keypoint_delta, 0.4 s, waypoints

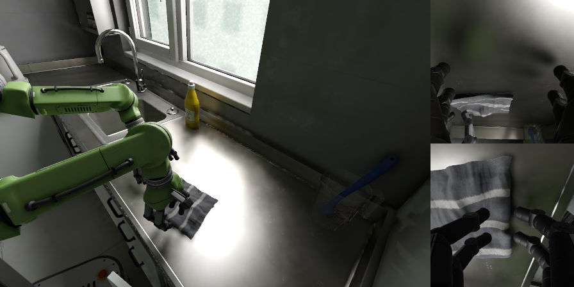R -98 478 326, 6 99 8, -57 10 -82, 29, tips 18 -23 147, 18 23 147, -18 23 147, -18 -23 147. L -172 483 510, 41 87 -28, 56 -1 83, 126, tips 18 72 147, 18 -72 146, -18 -72 146, -18 72 146. Camera 513, 3 59 81, 100 -5 0

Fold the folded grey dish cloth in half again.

R499521498504497507499500499t500500500i500500500m500500500r500500500 L500500500i500500500m500500500r500500500
